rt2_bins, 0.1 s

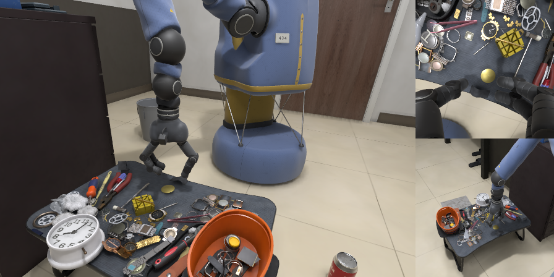R 475 -643 327, 1 0 -100, -47 -88 0, 54, tips 0 -46 173, 15 32 161, -15 31 160. Camera 1090 -769 717, -85 34 -40, 36 93 3

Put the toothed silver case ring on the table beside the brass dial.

0 128 128 128 128 128 127 197 128 131 126 128 125 128 128 125 128
